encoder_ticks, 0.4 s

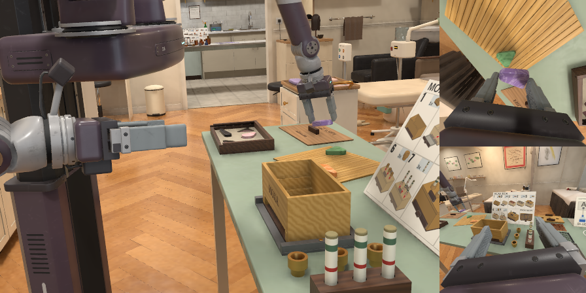R joints 102 69 14 115 -129 -75 159, 202 -338 279, 87 49 -7, 49 -86 13, 94. L joints 33 64 22 70 -3 7 38, 484 466 117, 24 16 -96, -91 38 -16, 59. Torso joints 878. Base. Camera 361 -947 430, -13 95 -27, 99 12 -5
3203,2835,2202,3352,585,1196,3857,94,2425,2777,2301,2850,2014,2123,2483,59,878,0,0,2048

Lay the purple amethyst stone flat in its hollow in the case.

3203,2835,2202,3352,585,1196,3857,94,2489,2705,2442,2771,1778,2206,3070,49,878,0,0,2048
